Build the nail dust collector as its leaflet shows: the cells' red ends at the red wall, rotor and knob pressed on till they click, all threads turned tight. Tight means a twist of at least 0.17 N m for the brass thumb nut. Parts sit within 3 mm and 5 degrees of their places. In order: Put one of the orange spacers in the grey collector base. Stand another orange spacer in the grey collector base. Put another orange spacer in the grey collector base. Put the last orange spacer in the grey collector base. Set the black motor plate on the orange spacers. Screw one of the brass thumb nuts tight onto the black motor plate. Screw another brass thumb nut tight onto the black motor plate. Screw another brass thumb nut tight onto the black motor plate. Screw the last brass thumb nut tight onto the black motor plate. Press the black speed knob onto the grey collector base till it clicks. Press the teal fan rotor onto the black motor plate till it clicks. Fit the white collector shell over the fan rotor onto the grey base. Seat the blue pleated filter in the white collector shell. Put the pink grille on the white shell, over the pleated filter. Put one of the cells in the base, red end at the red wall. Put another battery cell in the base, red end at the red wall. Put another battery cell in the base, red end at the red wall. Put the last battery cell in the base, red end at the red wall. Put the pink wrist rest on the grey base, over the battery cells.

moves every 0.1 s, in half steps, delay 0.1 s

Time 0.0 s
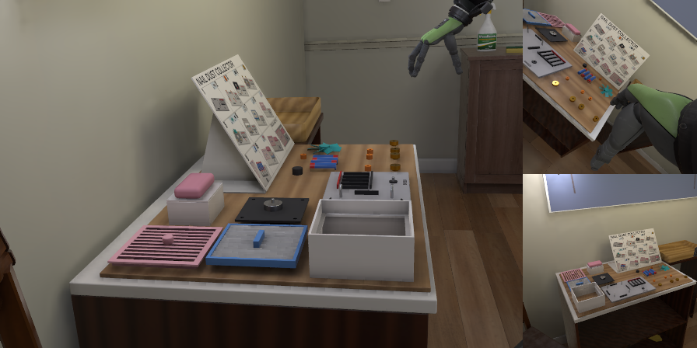C517 R616562654500600500400500503096t515488623i521606624m504606625r487607622e680462690

hold
E490500
E465500
E431500
E399500
E381500
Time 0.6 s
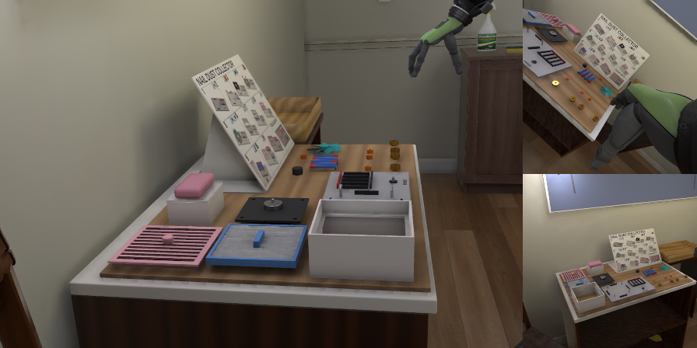C517 R616562654500600500400500503096t515488623i521606624m504606625r487607622e680462690

E381501
E399501
E433500
hold
hold
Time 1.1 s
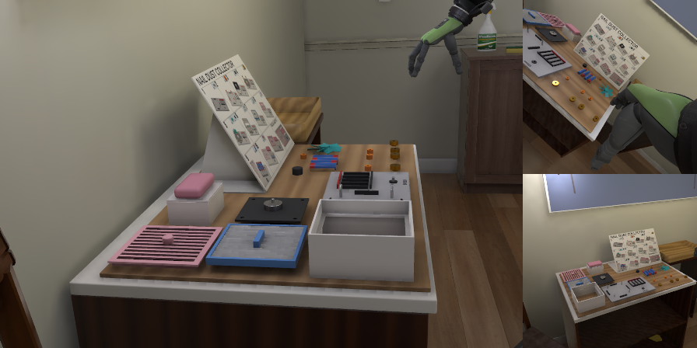C517 R616562654500600500400500503096t515488623i521606624m504606625r487607622e680462690

hold
hold
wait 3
Ri499500500m500496500
Ri497500500m500476497r500484501
Ri496500500m501450480r500456492
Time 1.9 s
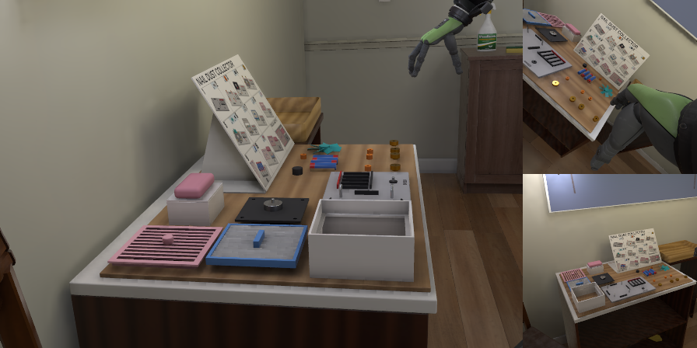C517 R616562654500600500400500503096t515488623i520606624m504603625r487606622e680462690

Ri495500500m502446456r502439465
Rm502467457r503454448
Rm501489475
Rr501497481
Rm500499495r500499494
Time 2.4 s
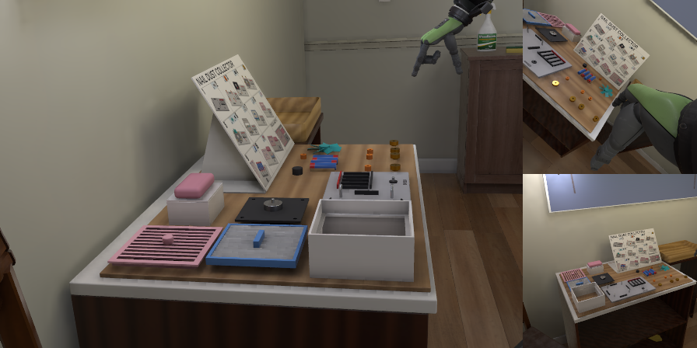C517 R616562654500600500400500503072t515488623i515605624m506544579r490540572e680462690

Rr500501496
Rr500501497
hold
hold
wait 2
R503502498501502504500t500502501i500494502
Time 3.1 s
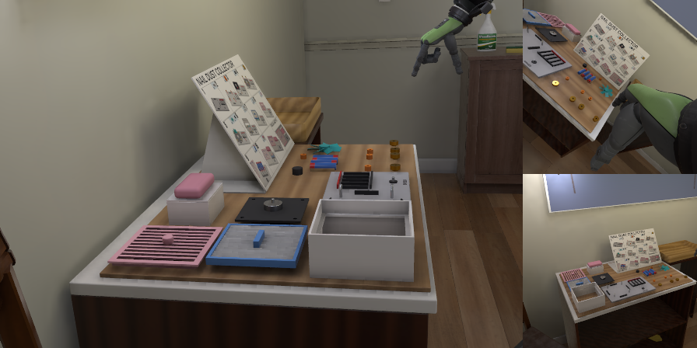C517 R616562654500600500400500503072t515488623i515605624m506544574r490540566e680462690

R506504495501502512500t500510502i500484502
R507508490502504516500t500512501i500484501
R505514484504506519500t500513501i500489500
R500522476504508519500i500490499
R489528468506508518500i500489500
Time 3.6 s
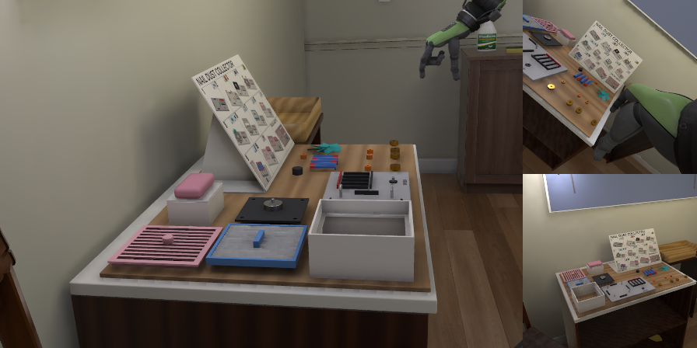C517 R617564652488599502401488506048t515502627i515587626m506544574r490540566e698479687

R478534459506510515500t500503498i500488500
R465540451507510512500t500507499i500488500
R451546447506508505500t500510500i500490500
R438550439506506501500t500511500i500495500
R427552434502502496500t500511500i500497500
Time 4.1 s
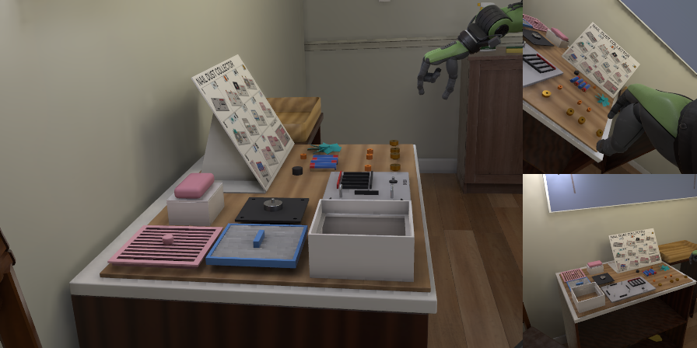C517 R608574640479597509403478513030t515512625i515569625m506543574r490540566e714520655

R423550435500500493500t500510500
R420548437499496491500t500502499i500495499
R421546439497494490500t501515497i502482495m500500498r500500498
R419544440495494489500t500504500i499500500m500500501r500499500
R418544438493494488500m500500501r500500501
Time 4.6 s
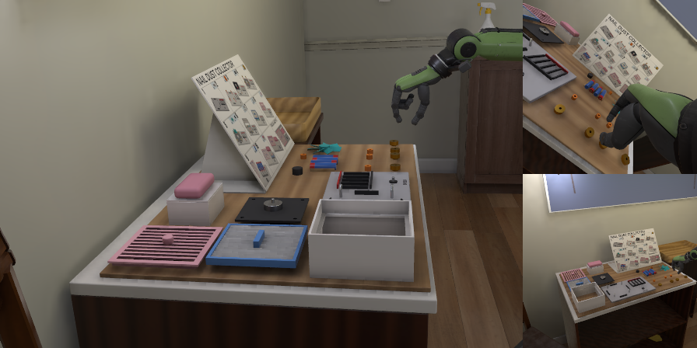C517 R590586625485599508402484511014t516524624i516562624m506543573r490540566e694541623

R419542440493492488500t499497501i499510502r500500501
R423540445493492488500
R432534451495494489500i500501500
R443526460496494491500
R459518471497496492500
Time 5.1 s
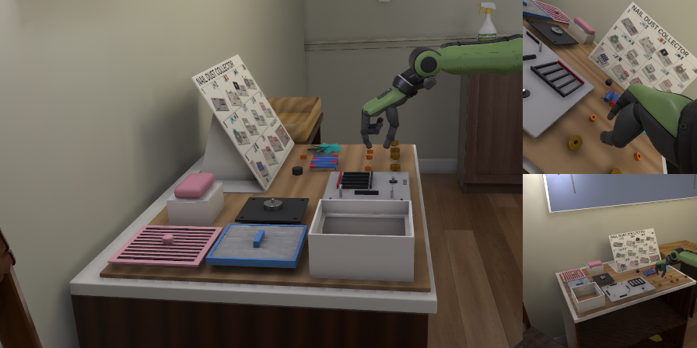C517 R568598609497600502400497505014t515526624i515567625m506543575r490540566e668542609

R475512479498498497500
R486506488499498498500
hold
R499500498
hold
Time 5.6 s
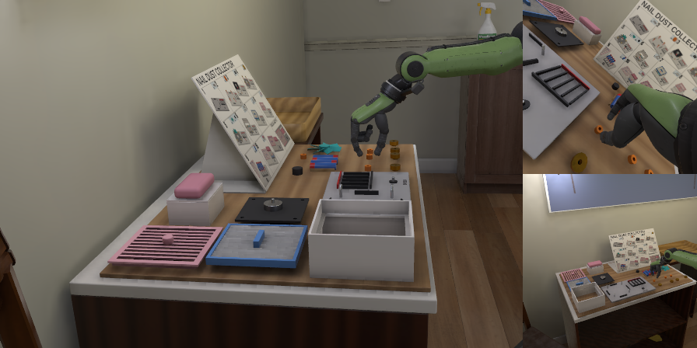C517 R563600605500600500400500503014t515526624i515567625m506543575r490540566e659540606

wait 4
R499508498
R498518497
R496524498
R499524498
R500518500
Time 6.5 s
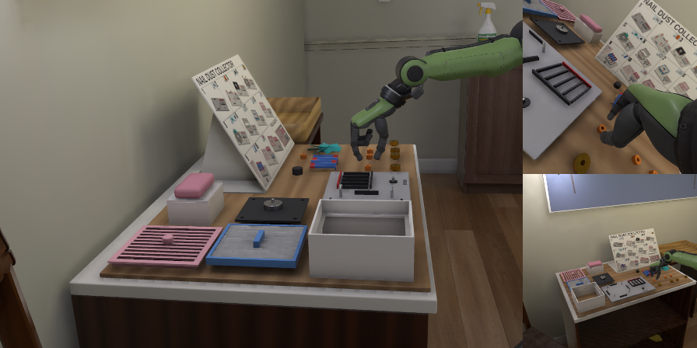C517 R563603605500600500400500503014t515526624i515567625m506543575r490540566e658539606

R500512500
R500512500
R500514500
R499510498
hold
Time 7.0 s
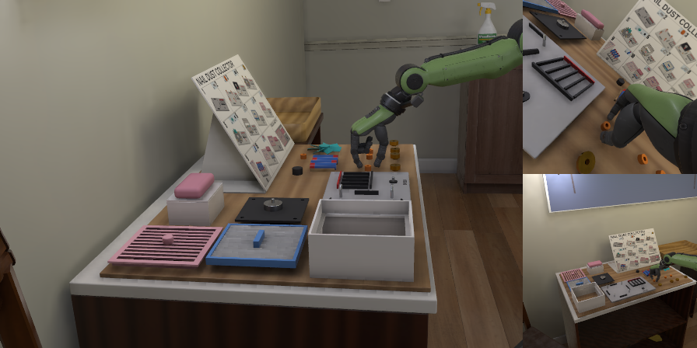C517 R563608605500600500400500503014t515526624i515567625m506543575r490540566e657539606

R500500500
hold
Rt500504500i500497500
Ri500496500
Rt500504500i500496500
Rt500504500i500496500
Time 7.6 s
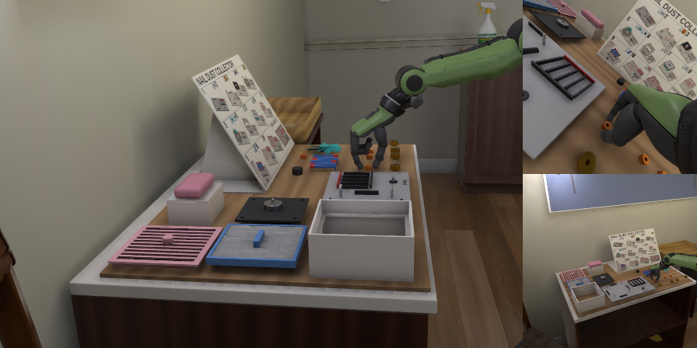C517 R562608605500600500400500503010t515529624i515564625m506543574r490540566e657539606

Ri500496500
Rt500503500i501496500
Rt500504500i501495500
Rt500501500i500499500
Rt500505498i500495498m500500499r500500499
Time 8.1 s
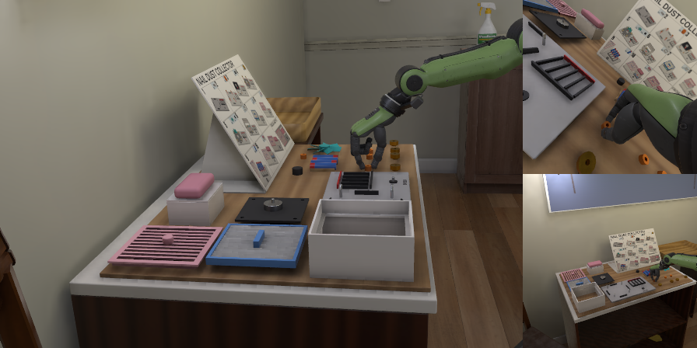C517 R562608605500600500400500503004t515533625i516560626m506543574r490540566e657539606

Rt501509497i501491497m500500497r500500497
Rt501511496i502490496
Rt501511497i502489497m500500497r500500497
Rm500500497r500500497
Rm500500497r500500497
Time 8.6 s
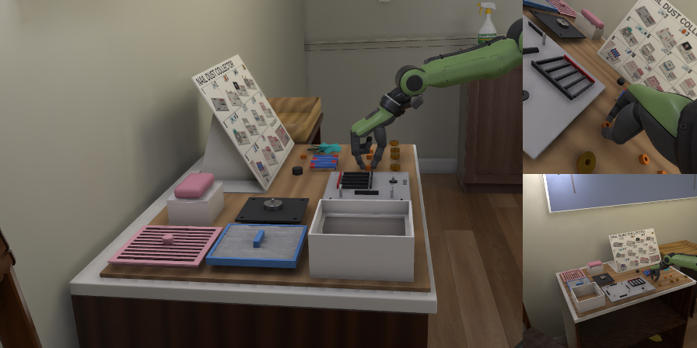C517 R562608605500600500400500503003t516534624i516559625m506544571r490540563e657539606

Rm500500497r500500497
R500496500
R500480500m500500497r500501497
R500460500
R499440498m500500497r500501498
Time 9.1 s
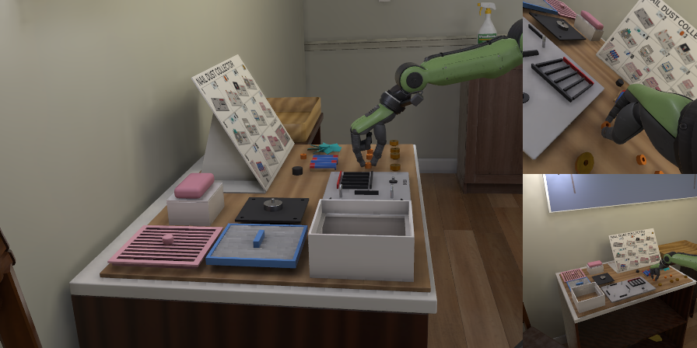C517 R562605605500600500400500503003t516534624i516559626m506544567r490541558e657539606

R499426498
R500420500t501510497m500501498r500501499
R500420500
R500432500
R502448499
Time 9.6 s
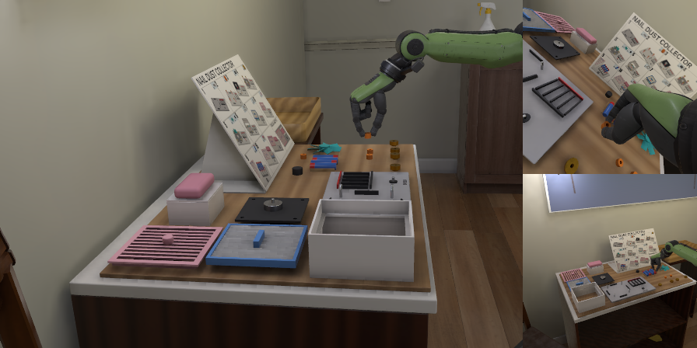C517 R562586605500600500400500503003t516534624i516559626m506545564r490542556e660540606

R500472500
R499490498
hold
hold
hold
B500500504
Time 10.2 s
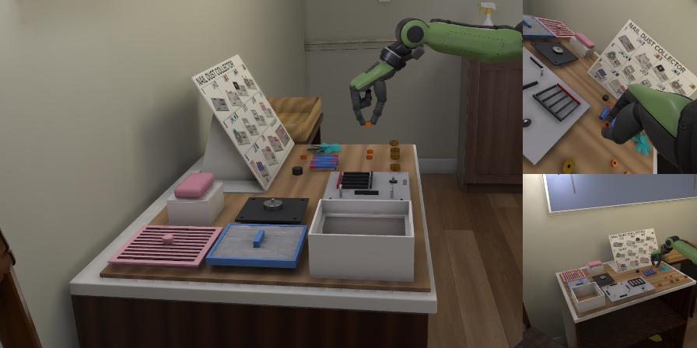C517 R562581605500600500400500503003t516534624i516559626m506545564r490542556e659540606

B500500512
B500500521
B500500530
R499500498500500500500 B500500537
B500500545
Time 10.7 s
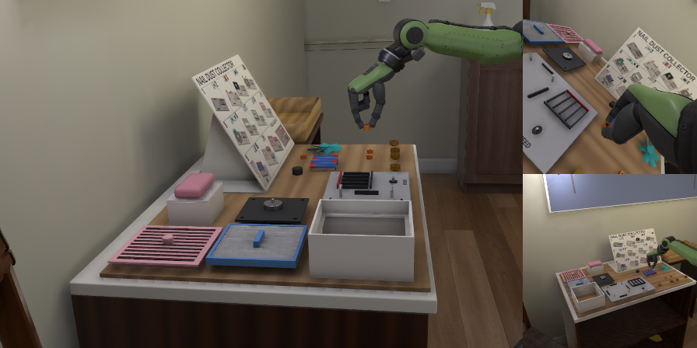C517 R560581595500600500400500496003t516534624i516559626m506545564r490542556e657540604

B500500552
R501500497 B500500559
B500500565
B500500570
B500500575
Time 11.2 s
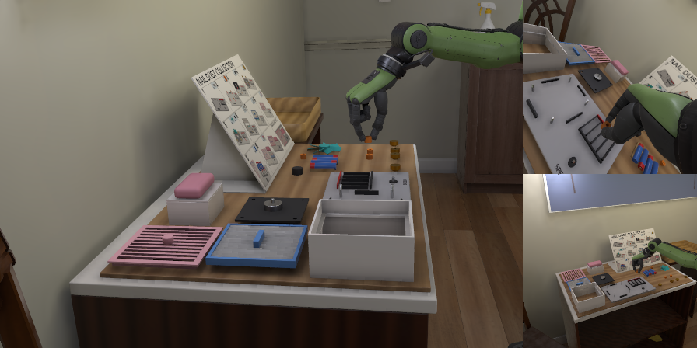C517 R556581565500600500403500475003t516534624i516559626m506545564r490542556e650540594

B500500579
B500500582
B500500583
B500500585
B500500586
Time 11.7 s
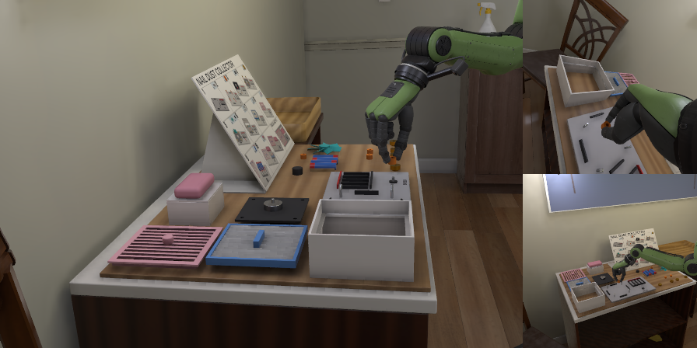C517 R561581527500600500413500451003t516534624i516559626m506545564r490542556e643540578

B500500585
B500500583
B500500581
B500500578
B500500574
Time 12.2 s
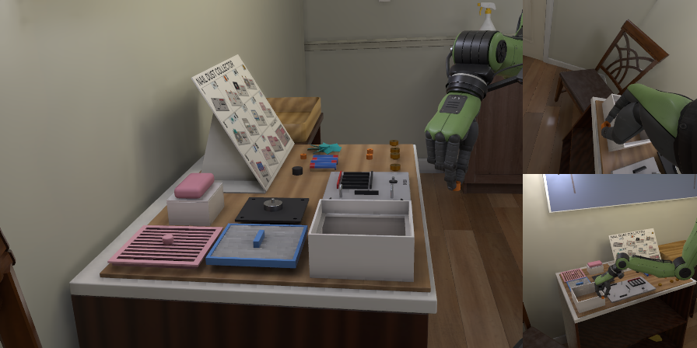C517 R580581482500600500434500425003t516534624i516559626m506545564r490542556e641540560

B500500569
B500500563
B500500557
B500500551
B500500543
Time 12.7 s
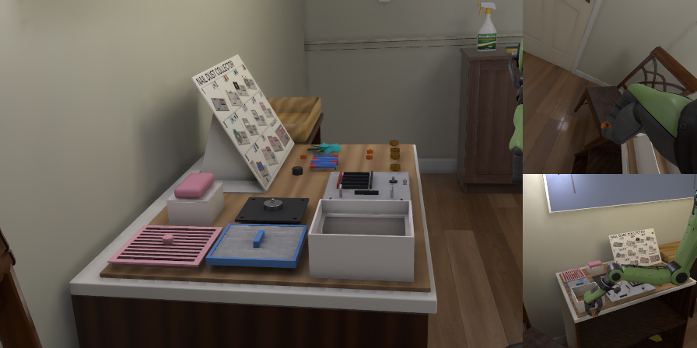C517 R603581456500600500454500411003t516534624i516559626m506545564r490542556e643540545

R500500500 B500500535
B500500527
B500500519
R499498502 B500500510
B503500503
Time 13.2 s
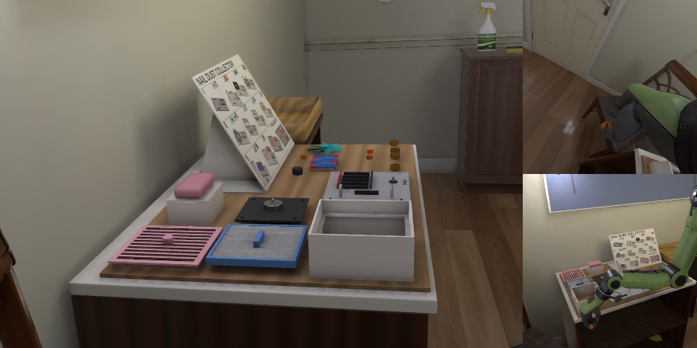C517 R615581446500600500464500407003t516534624i516559626m506545564r490542556e646540538

R499500502 B512500499
B524500499
B537500499
B547500500
B556500500
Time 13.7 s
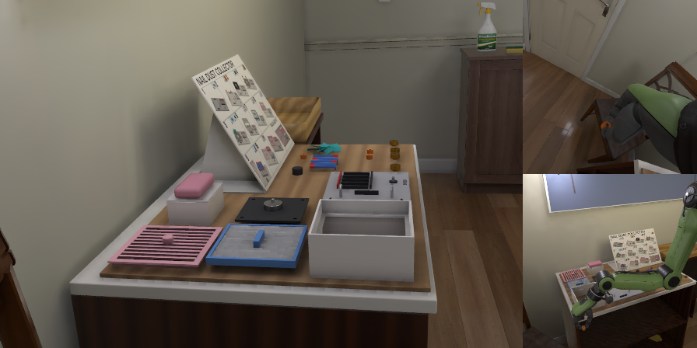C517 R610580436500600500464500407003t516534624i516559626m506545564r490542556e643540530

B562500500
B565500500
B565500500
Rt502510498i501489496m500500499r500501499 B562500500
B557500500
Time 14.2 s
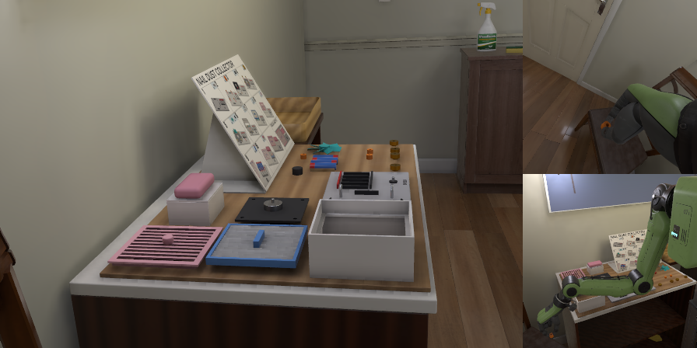C517 R598581404500600500464500407003t516534624i516559626m506545564r490542556e631540499

B549500500
B539500500
B527500500
B514500500
B504500497
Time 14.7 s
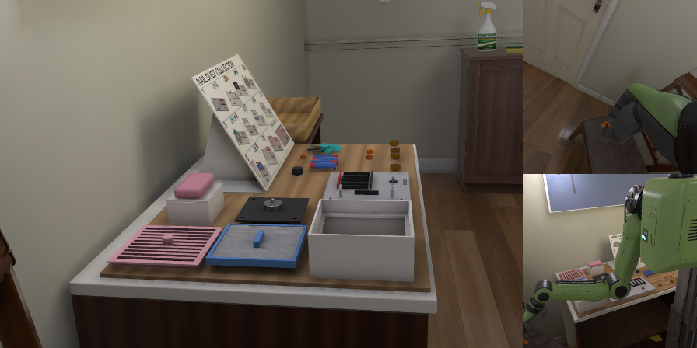C517 R591581384500600500464500407003t517533625i516558625m506545563r490543555e623540477

B500500491
B499500482
Rt500511496 B500500473
B500500464
R497500501 B500500456
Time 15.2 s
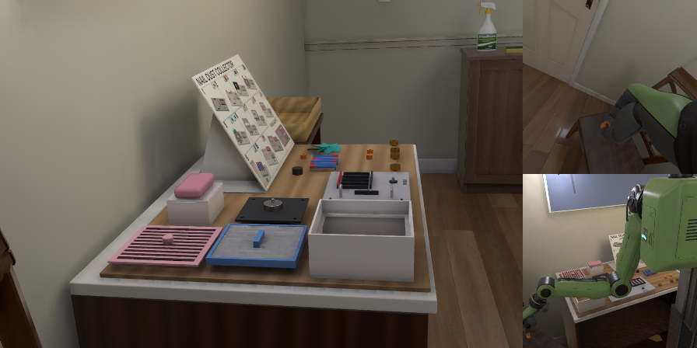C517 R585580389500600500459500409003t517533625i516558625m506545563r490543555e621540479

B500500449
B500500442
B500500436
B500500430
B500500425
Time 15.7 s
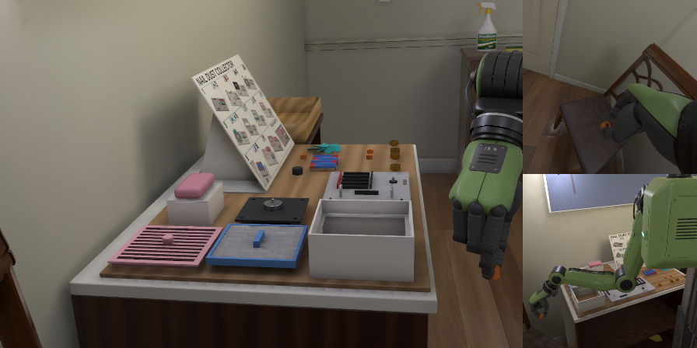C517 R563580412500600500440500420003t517533624i516558625m506545563r490543555e618540490

R499500502 B500500421
R500500502500502500500t499510497 B500500418
R500500502 B500500416
R500500500500500500500 B500500415
B500500416
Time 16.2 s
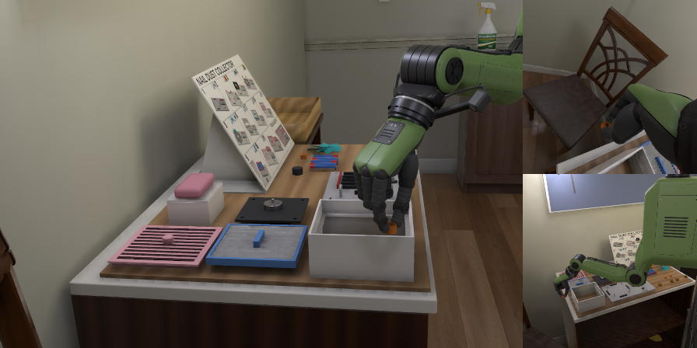C517 R542581449500600500419500441003t516533624i516558625m506545563r490543555e617540508

B500500417
B500500418
B500500420
B500500425
B500500430
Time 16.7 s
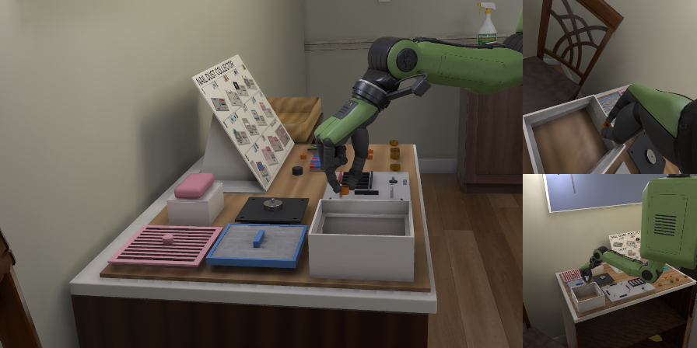C517 R533581492500600500405500468003t516533624i516558625m506545563r490543555e622540526

B500500435
B500500441
B500500449
B500500456
R499500498 B500500464
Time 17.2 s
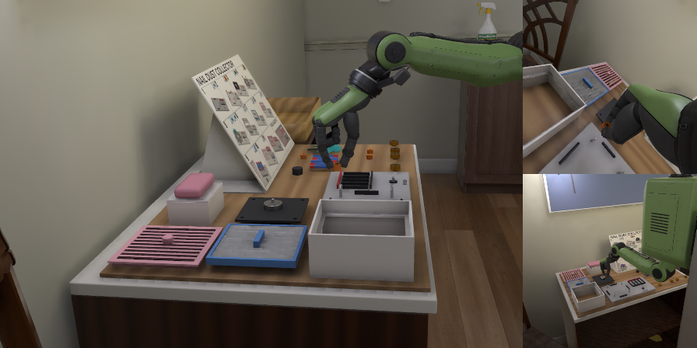C517 R534581524500600500401500489003t516533624i516558625m506545563r490543555e629540538

B500500473
B500500482
B500500491
R499500498
hold
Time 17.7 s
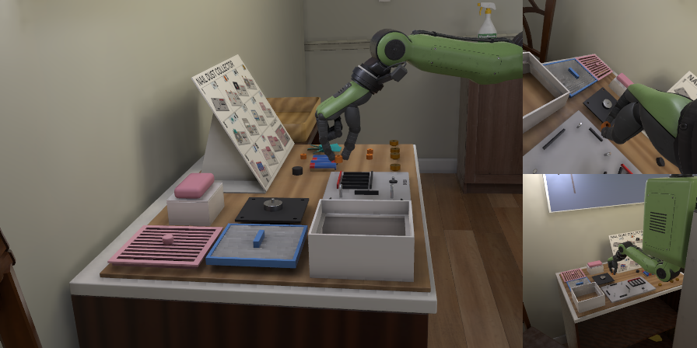C517 R536581534500600500400500497003t516533624i516558625m506545563r490543555e633540542

hold
hold
R501502502
R502508511500504500500
R505518523500508500500
R507528538500510500500
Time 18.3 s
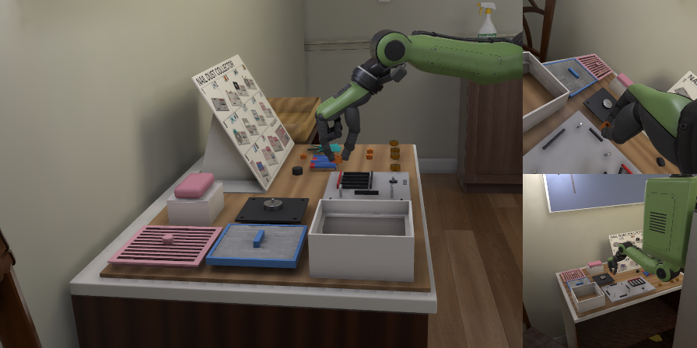C517 R536581535500600500400500498003t516533624i516558625m506545563r490543555e633540542

R511536547502514499500
R511538552500516500500
R512540554500516500500
R510534546500512500500
R509526537500510500500
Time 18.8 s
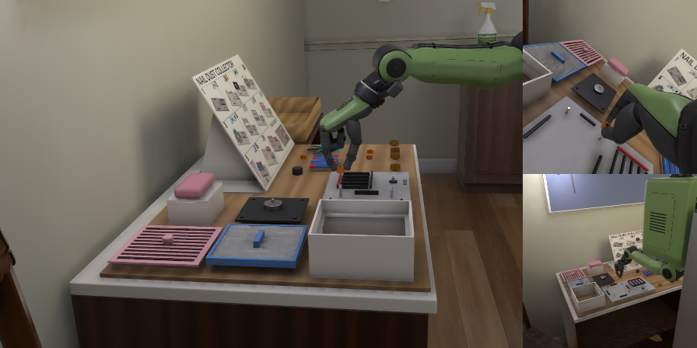C517 R539590546500600500400500510003t516533624i516558625m506545563r490543555e636540549

R505518527501508502500
R505512518
R504506510500502500500
hold
hold
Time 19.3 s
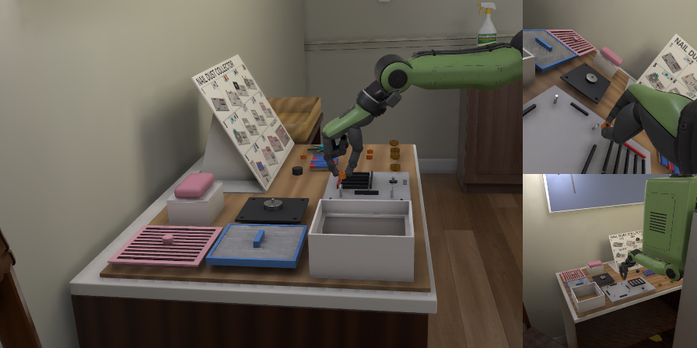C517 R540595553500600500401500516003t516533624i516558625m506545563r490543555e638540553

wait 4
R498500497
R496500493500498500500
R495502492501496502500
R495504489
R497506488499498503500
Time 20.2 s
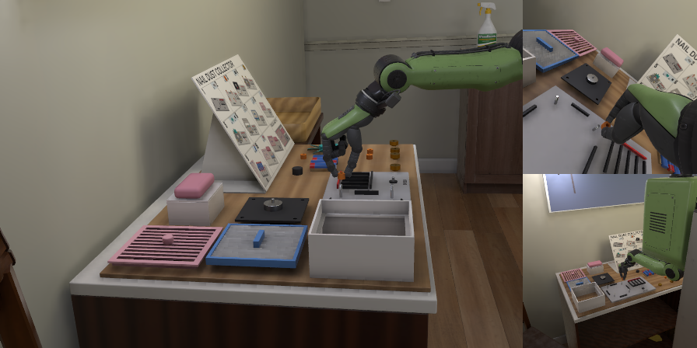C517 R540595552500600500401500514003t516533624i516558625m506545563r490543555e637540552

R496506490499498503500
R498508494500498500500
R498506497
R500508500
R500510500
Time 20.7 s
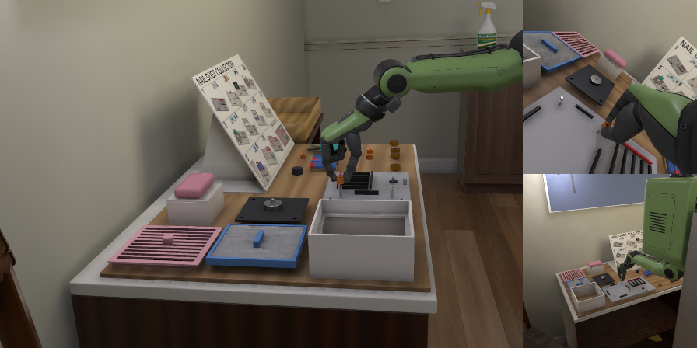C517 R539597550499600500401499513003t516533624i516558625m506545563r490543555e637540551

R500512500
R500512500
R500512500
R500512500
R500512500
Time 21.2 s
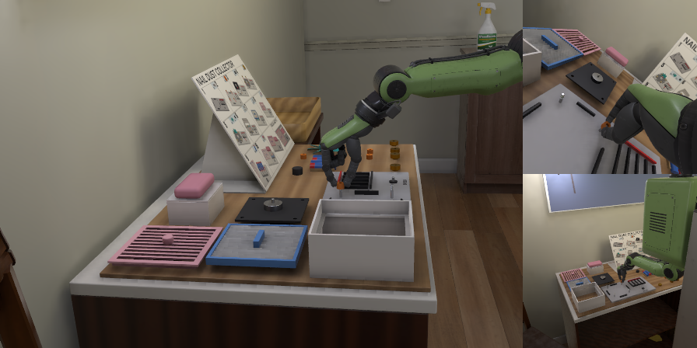C517 R539600550499600500401499513003t516533624i516558625m506545563r490543555e636540551

R500512500501498502500
R500510500
R500512500500500500500
R500512500
R500510500
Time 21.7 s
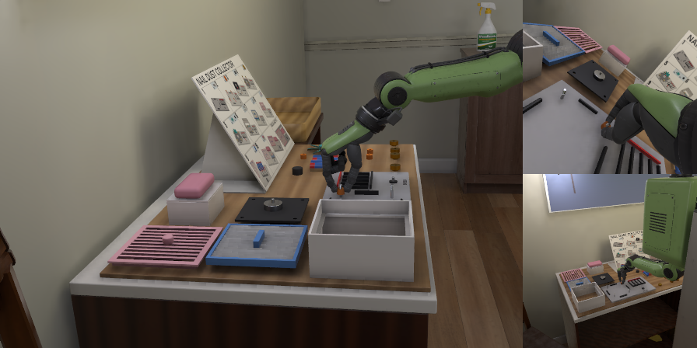C517 R539603550498600500401498512003t516533624i516558625m506545563r490543555e636540551

hold
hold
hold
hold
hold
R500502500t499508498i501493498
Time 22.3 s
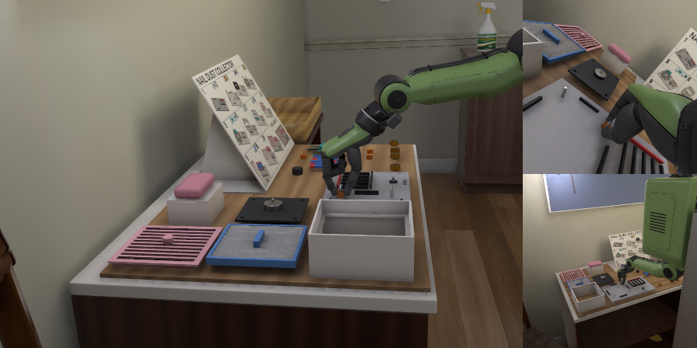C517 R539604550498600500401498512003t516533624i516558625m506545563r490543555e635540551

R500504500t500502499i500498499
Rt500499500i500501500
R500500500t501498500i500502500
R500494500t500497500i499503500
R500488500t500496500i499505500m500500501r500500501
R501478502t499496500i499506500m500500502r500498505
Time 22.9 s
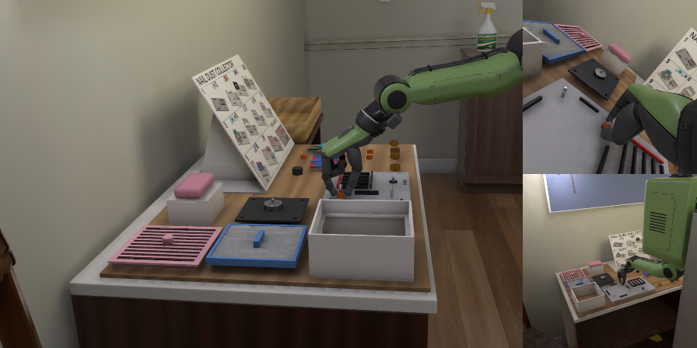C517 R539604550498600500401499512007t516531624i516561625m506545563r490543555e635540551

R503470508500504500500i500505500m500499507r500499505
R511470533497514499500m500499504r500499505
R522476562496524498500m500499507r500499505
R530486585498532497500m500500505r500499505
R534492599498534497500m500500505r500499504
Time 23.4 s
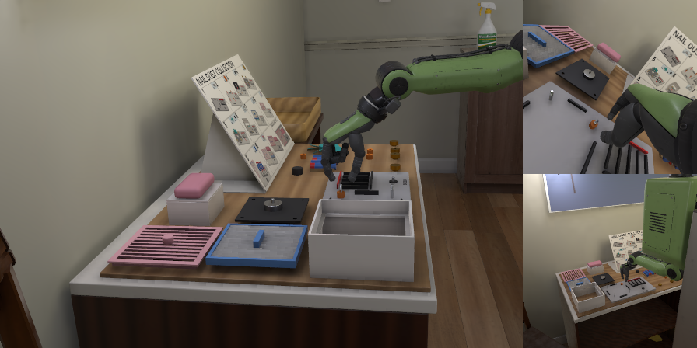C517 R541598557499600499402499521014t515527624i515567625m507543569r490541562e639540555

R537498604499536498500
R539500603499536498500
R539502603501536497500
R540502605502536499500
R540504605502536499500
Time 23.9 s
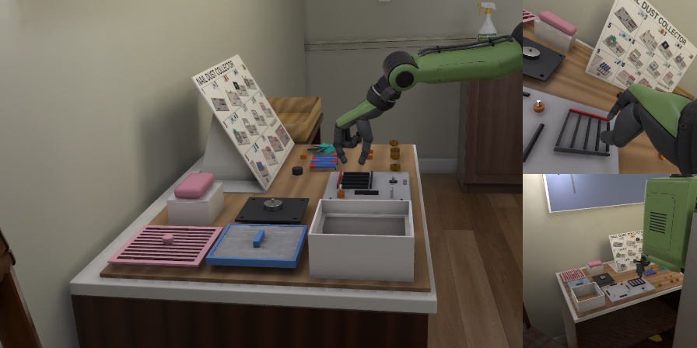C517 R551597583500600497414502552014t515527624i515567625m507543574r490540566e646537572

R542506604502536499500
R541506602503536498500
R542506604504536500500
R540504598504534500500
R539504591504532500500
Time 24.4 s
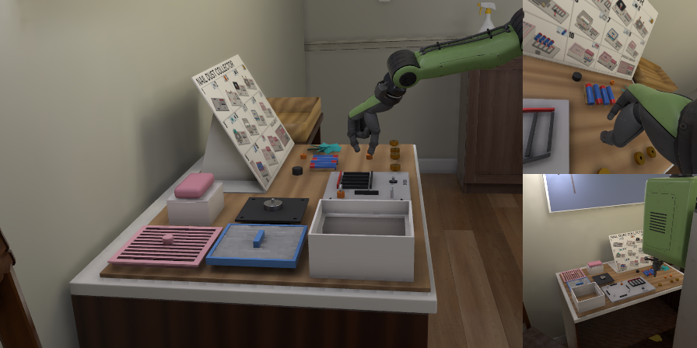C517 R561599607500600499433501575014t515527624i515567625m507543574r490540566e650531585

R532504577504528500500
R527502561503522501500
R518500540503516501500
R513498528503510501500
R507498515
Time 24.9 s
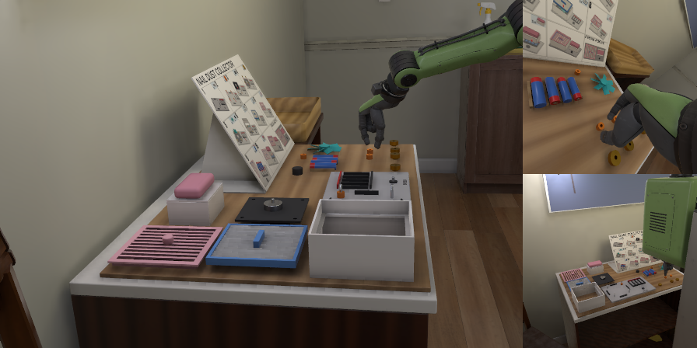C517 R569600628500600502455499589014t515527624i515567625m507543574r490540566e650527591

R503498505500502500500
hold
hold
hold
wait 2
R496506498500498500500
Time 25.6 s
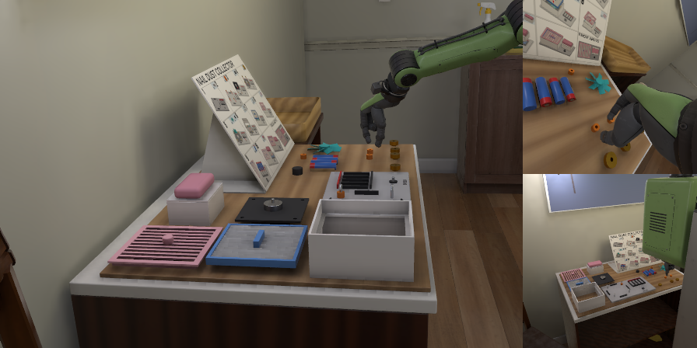C517 R570600630500600502458498591014t515527624i515567625m507543574r490540566e650527592

R491512496499494498500
R488516496499494498500
R489516497498494501500
R494518499498496501500
R497516499
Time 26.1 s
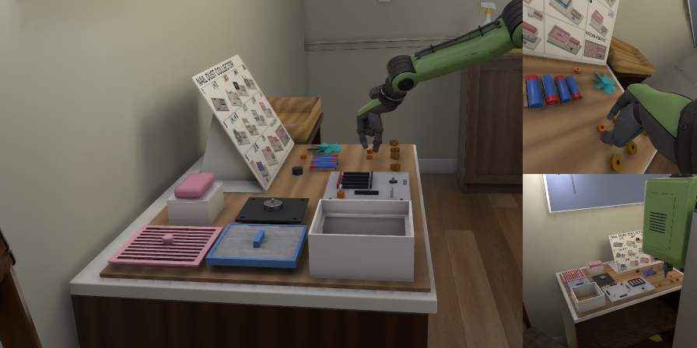C517 R568604629500600501454499589014t515527624i515567625m507543574r490540566e647528590

R497512499500498500500
R499510498500498500500
R500512500500496500500
R500514500500496500500
R500510500
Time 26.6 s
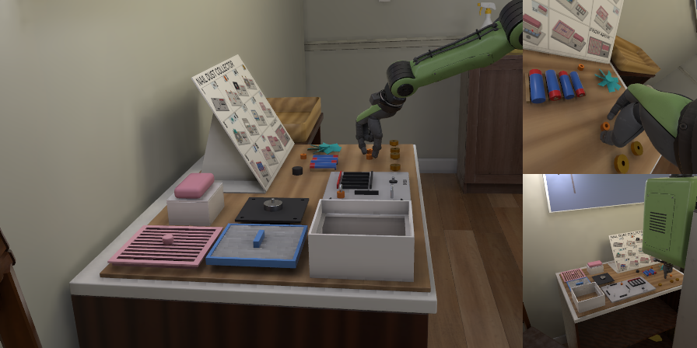C517 R568607629500600500451500587014t515527624i515567625m507543574r490540566e645528589

hold
R500500500
hold
Rt500504500i500496500
Rt500505500i500495500
Rt500505500i500495500
Rt500504500i500495500
